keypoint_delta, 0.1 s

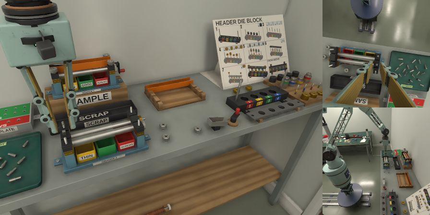R -236 336 437, 0 100 1, -91 0 -42, 29. Base. Camera 472, 2 56 83, 100 -3 0

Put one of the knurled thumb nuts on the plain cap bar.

R516487521499500501502500495 B500500500
